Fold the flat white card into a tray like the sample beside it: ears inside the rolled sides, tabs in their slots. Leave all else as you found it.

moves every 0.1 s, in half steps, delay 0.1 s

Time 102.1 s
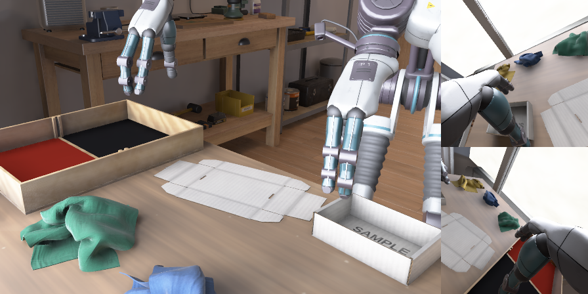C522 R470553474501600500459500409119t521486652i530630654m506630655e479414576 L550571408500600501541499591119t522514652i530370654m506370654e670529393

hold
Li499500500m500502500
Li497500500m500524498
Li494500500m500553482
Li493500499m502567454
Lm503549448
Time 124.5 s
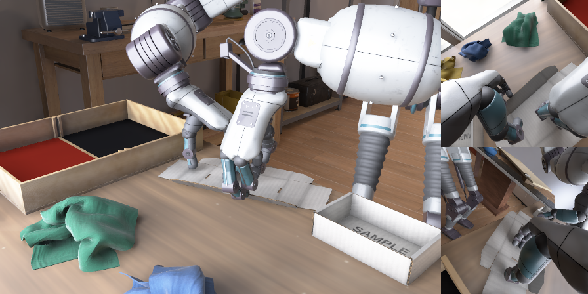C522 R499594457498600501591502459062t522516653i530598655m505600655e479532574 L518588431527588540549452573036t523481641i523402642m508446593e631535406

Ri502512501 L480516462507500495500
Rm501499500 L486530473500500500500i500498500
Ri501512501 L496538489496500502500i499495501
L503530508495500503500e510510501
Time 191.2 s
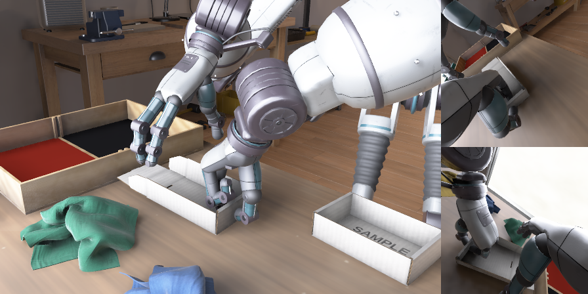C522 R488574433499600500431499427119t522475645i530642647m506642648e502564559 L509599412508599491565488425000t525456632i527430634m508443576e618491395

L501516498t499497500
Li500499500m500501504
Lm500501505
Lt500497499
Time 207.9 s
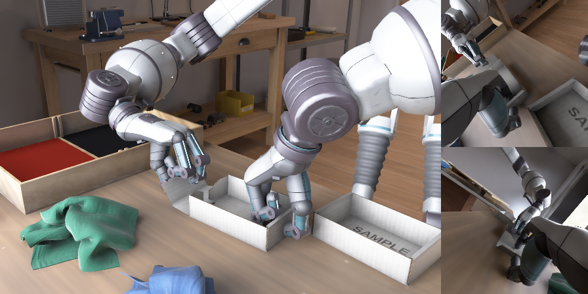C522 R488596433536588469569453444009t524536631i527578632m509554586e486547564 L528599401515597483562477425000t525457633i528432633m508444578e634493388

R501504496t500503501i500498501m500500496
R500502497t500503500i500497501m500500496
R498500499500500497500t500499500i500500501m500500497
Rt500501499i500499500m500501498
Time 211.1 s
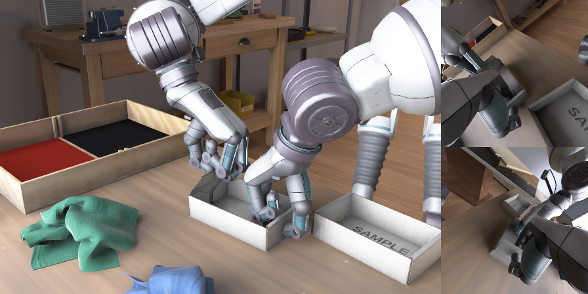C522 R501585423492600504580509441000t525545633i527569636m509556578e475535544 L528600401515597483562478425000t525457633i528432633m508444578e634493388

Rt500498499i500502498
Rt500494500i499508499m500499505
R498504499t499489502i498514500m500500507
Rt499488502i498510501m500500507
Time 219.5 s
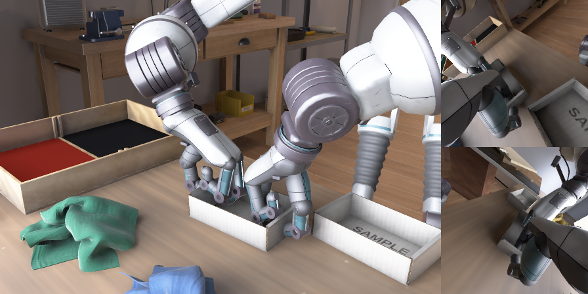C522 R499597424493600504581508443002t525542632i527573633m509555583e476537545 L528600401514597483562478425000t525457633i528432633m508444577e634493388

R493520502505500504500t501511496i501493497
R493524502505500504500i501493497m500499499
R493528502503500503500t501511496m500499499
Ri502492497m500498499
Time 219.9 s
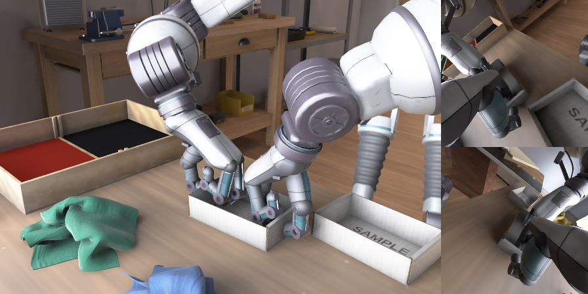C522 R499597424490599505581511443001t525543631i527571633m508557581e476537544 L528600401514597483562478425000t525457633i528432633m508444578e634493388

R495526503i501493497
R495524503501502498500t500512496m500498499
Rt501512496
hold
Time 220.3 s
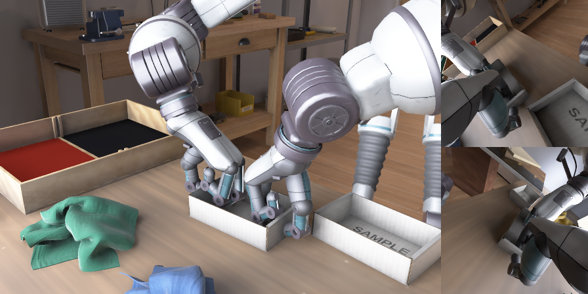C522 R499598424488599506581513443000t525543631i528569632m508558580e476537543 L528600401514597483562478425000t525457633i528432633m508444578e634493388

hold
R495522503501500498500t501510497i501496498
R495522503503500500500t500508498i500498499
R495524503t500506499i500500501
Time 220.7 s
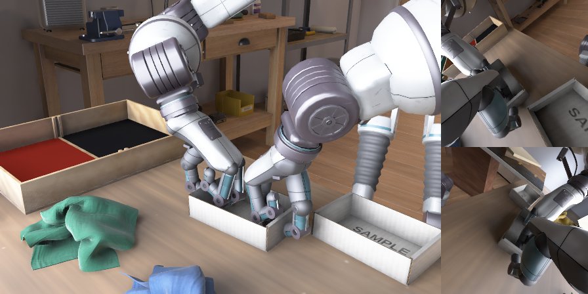C522 R499598424488599507581514443001t525543631i528569632m508558579e476537543 L528600401514597483562478425000t525457633i528432633m508444578e634493388

R495524503498502496500t500505500i500501501
Rt500504500i500502502
Rt500504500
Ri500501501
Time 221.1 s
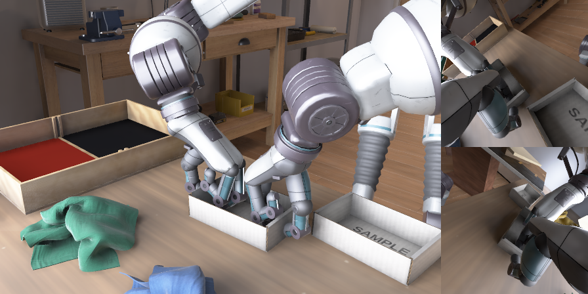C522 R499599424487599507581514443002t525541632i528571633m508558578e477537543 L528600401514597483562478425000t525457633i528432633m508444578e634493388

Rt499503499i499501500
hold
Rm501498503
R492518503
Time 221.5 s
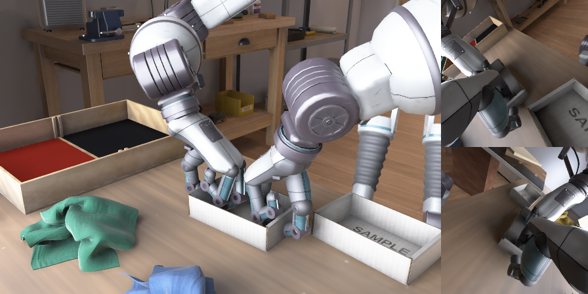C522 R499599424487599507581514443004t525541633i527572634m508558577e477537543 L528600401514597483562478425000t525457633i528432633m508444578e634493388

Rt500505499i500499500m500497505
R495516503503500503500t501509497i501495498
R496512502509500508500t501514495i502491496
R497510500511502512500t501514494i502491495m500499503
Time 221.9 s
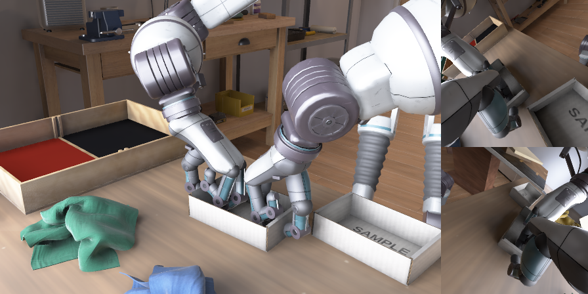C522 R499599424485598509581518444002t525541633i527571633m508557578e477537542 L528600401514597483562478425000t525457633i528432633m508444578e634493388

R498506499511502512500t501515494i501492497m500499502
Rm500499501
hold
R497512500500500497500t501514493
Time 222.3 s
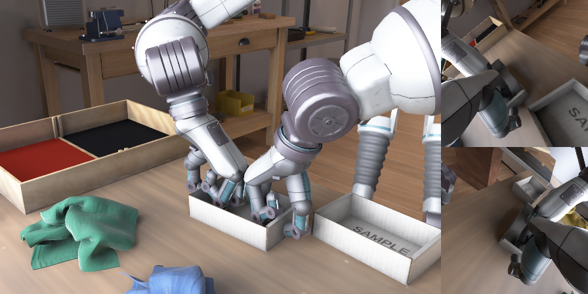C522 R499599425478596514579526444000t525543633i528567632m508556579e476537539 L528600401514597483562478425000t525457633i528433633m508444578e634493388

R497516500498500496500
R497516500498500496500
Rm500499500
R497516500
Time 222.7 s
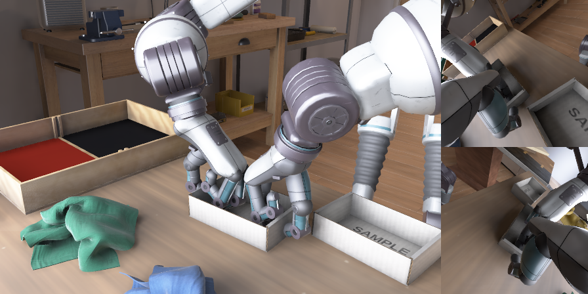C522 R499599424479597513579524444000t525543633i528567632m508557578e476537539 L528600401514597483562478425000t525457633i528432633m508444578e634493388

Ri501496498
R497516500500502497500t501513494i500497499 Lt500486494i501507496m501500501
R496516502493502489500t501510496i500500501 L501518498506502502500t500489496i501505498
R495514503489500482500t501508497i500502502e498498527 L501518498510500506500t500491497i501503499
R495516503492500485500t500507497i499503502 L503518500511500509500t499492497i500502499
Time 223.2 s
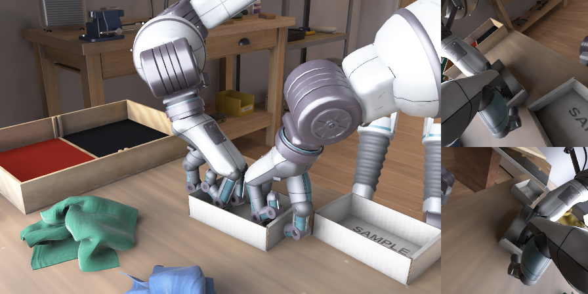C522 R499599424483598510580520443000t525542633i528567632m508558578e476537541 L527600401512598486562481424000t525457633i528432633m509443577e635494388

R493518502496500489500t500506498i500501500 L503518500511500509500t499493498i500501500
R493518502498502493500t500506499 Lt500494498i499500500
Rt500505499i500500499 L503518497504500501500i500499500m500502501
R492518503i500501500m500498501 Li500499500
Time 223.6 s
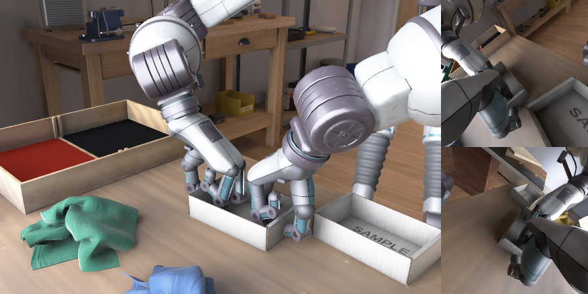C522 R499599424487599507581514443002t525541633i528570634m508558578e476536543 L527599401508599490563487423000t525458633i528433634m509442577e638498387

Rm500498502 Lt499494498m500502502
Ri500501501 Lm500502503
Rm500497503 Lt499495499i500499501
Rm500497504 Lm500503504
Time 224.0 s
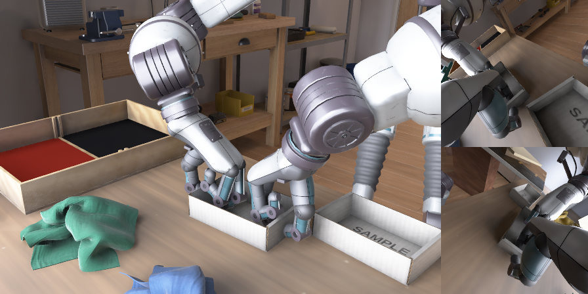C522 R499599424487599507581514443003t525541633i528571634m508558578e476536543 L527599401508599490562487423000t525458633i528432634m509442577e638498387

Rt500505499
hold
Lm500502505
Rm500498504
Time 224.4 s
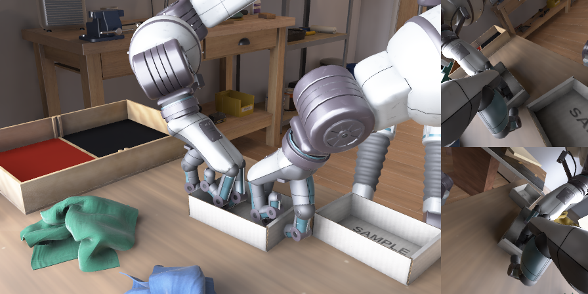C522 R499599424487599507581514443003t525541634i527572634m508557578e476536543 L527599401508599490562487423000t525458634i528431634m509443578e638498387

hold
hold
hold
R495512503504500501500t500506498i500498499m500497505 Lt500493498i500501499m500502505
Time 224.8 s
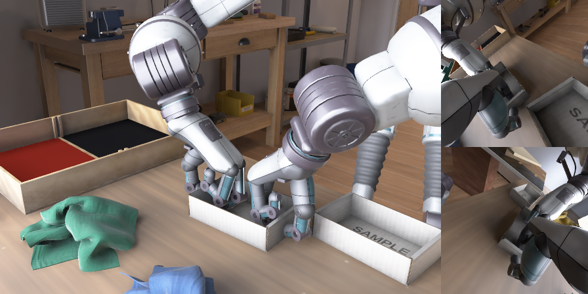C522 R499599424488599507581514443003t525541634i527572634m508557578e476536543 L527599401508599490563487423000t525458634i528431634m509443578e638498387

R496508502508500506500t501511495i501493496 Lt500488495i501506497
R497506500509502508500t501517492i502488493 L503520497t501482492i502511494
R496504502508502509500t502519490i503488493m501499502 Lt501481490i502511493m500502503
R496504502506502508500t502520490i502491497m501499500 Lm500501502
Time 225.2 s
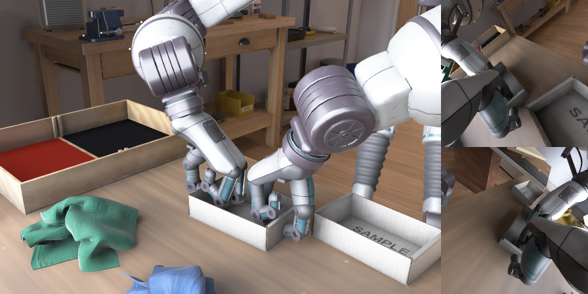C522 R499598425481598512580522444000t525543634i528566632m508556580e476536541 L527599401508599490563488423000t525457633i528433633m509443578e639498387

R496504502506500505500 Lm500501501
R494506500i500489495m500500499 Li502510494
R496508502
R496512502
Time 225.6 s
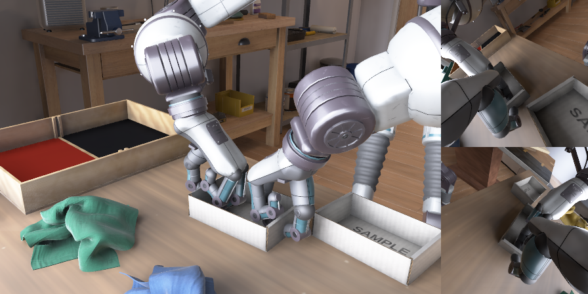C522 R498598425478596514579526444000t524544634i529568634m509556579e476536539 L527599401508599490563488423000t525457633i528433633m509442578e639498387

R497514500500500497500
R497516500498500496500
R497518500498500496500
hold
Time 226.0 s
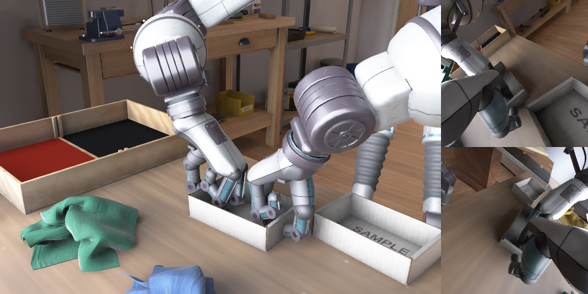C522 R499599425479597513579524444000t524544634i528568633m509557578e476536540 L527599401508599490563488423000t525457633i528433633m509442578e639498387

R496518502
hold
Ri502490496
R497518500500500497500
R497520500498500493500
R496520502495500490500t502518490i502489494
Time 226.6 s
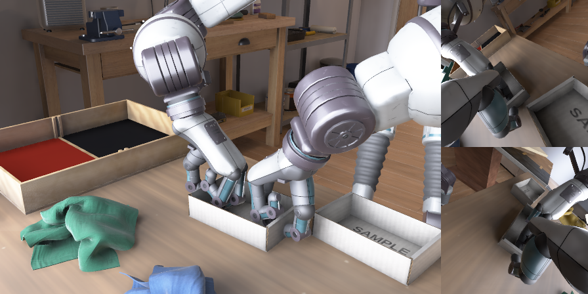C522 R499599425480597512579523444000t524544634i528567633m509557578e476536540 L527599401508599491563488423000t525457633i528433633m509442578e639498387

R496522502495500490500
R496522502495500490500
R496522502498500490500
R496522502499500492500
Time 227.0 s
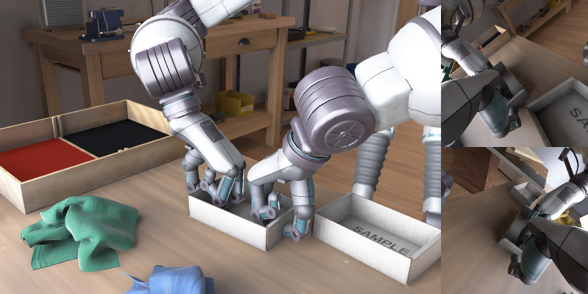C522 R499599424485599507581516443000t525543633i529566633m509558577e476536543 L527599401508599491563488423000t525457633i528433633m509442578e639498387

hold
Rm500498501
R495524503
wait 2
R495522503t502518492i501492495
Rt501514494i500496497
Rt500511495i499498498
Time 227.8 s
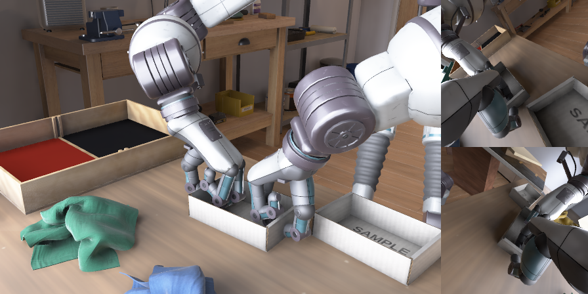C522 R499599424487599507581515443000t525543633i529566633m509558578e476536543 L527599401508599491563488423000t525457633i528433633m509442578e639498387

Rt500510496i499499499
Rt500508497i499501501
hold
Rt500507498i500502501
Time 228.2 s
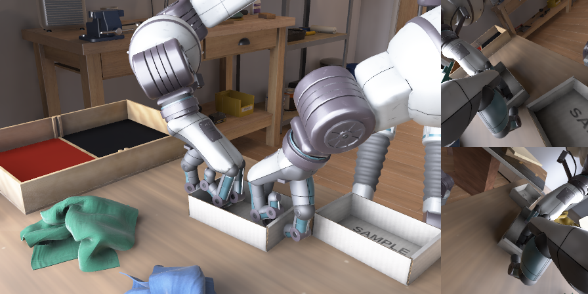C522 R499599424487599507581515444000t525542633i528566633m509558577e476536543 L527599401508599491563488423000t525457633i528433633m509442578e639498387

hold
Rt500506498i500501500
Ri500501500m500498502
Rm500497503
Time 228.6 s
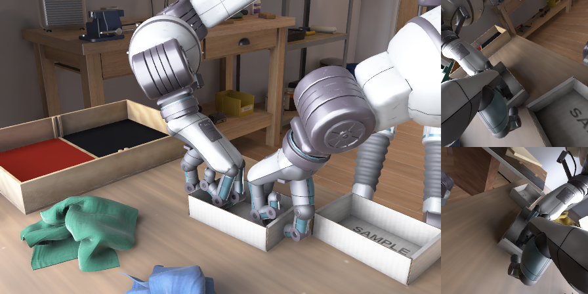C522 R499599424487599507581515443001t524542633i528568634m509558577e476536543 L527599401508599491563488423000t525457633i528433633m509442578e639498387

hold
Rm500497504
Rt500505499m500498504 Lt501483492i502509495m500502501
Rt500502499m500499502 L503518497t501492497i501504498m500501501
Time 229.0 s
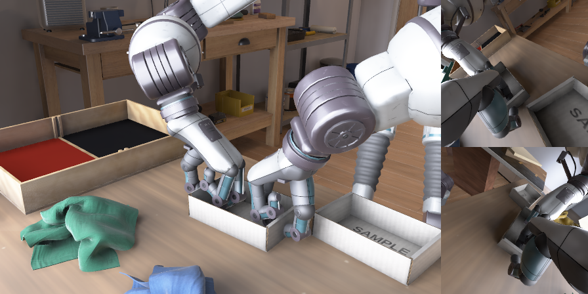C522 R499599424487599507581514443001t524542633i528569634m509557577e476536543 L527599401508599491563488423000t525457633i528433633m509442578e639498387

R495520503t500499500m500500501 L503516497t500501500i499500500m500500501
R495516503i500501500 L503512497i500499500
R495510503m500500501 L503508497i500499500
R493506505t500499500i500502500 L503504497t500501500i500498500
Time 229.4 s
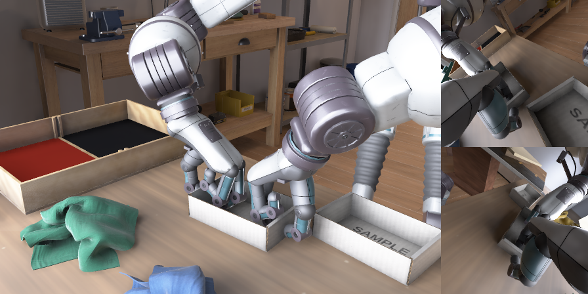C522 R499599424488599507581514443004t524540634i528570634m509558577e476536543 L527599401508599491563488423002t525459633i528433633m508441578e639498387

R493500505i499503500m500500502 L503498497i500496500m500501502
R495494503t500495499i499508500m500497505 L503490497t500506501i499492501m500500503
R496486502i499509501m500496510 L503484497t499506500i498491502m500502507
R499478502t500498500i499508501m500499509 L501478498t499504500i498493502m500503511
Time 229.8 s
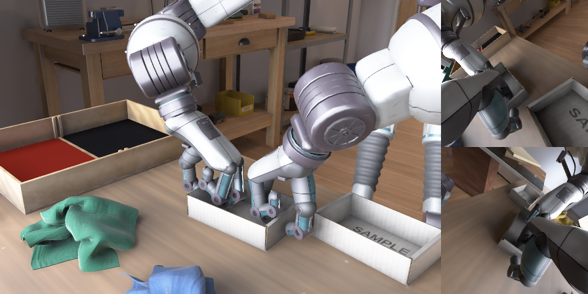C522 R498598424488599507581514443009t524537633i527576634m509556581e476536543 L527598401508599491563488423008t525462634i527427634m508442580e639497387

R499470502i499506501m500499509 L500472500t499500499i499496501m500501507
R502460501i499501500m500499507 L500460500m500501506
R502452501t500502499i500497499m500499503 L502452501i500498500m500501504
R488446511497500497500t500500499i500497499 L513446490503496503500t500503500i500495500
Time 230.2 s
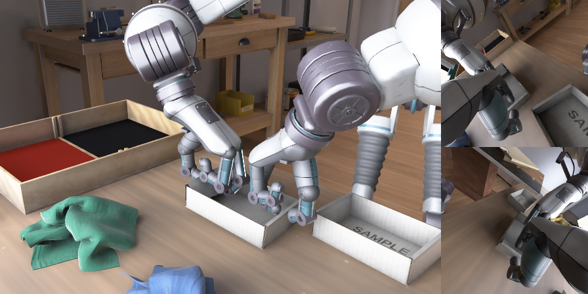C522 R498591425489599507581513443012t524536633i526583635m509555591e474534544 L527592401508599491563488423011t524464633i526421635m508444589e641493385

R469446527495500493500t500495500i500503500 L531446473506494505500t500507500i499492500
R459446536495500490500t500490501i499509501m500500501 L543444458508490506500t500509500i498490500
R456446536495500490500t500490502i499509501 L548446459510490506500t500508500i499493500
R456448536495500490500t500494500 L548448459510490506500m500500501
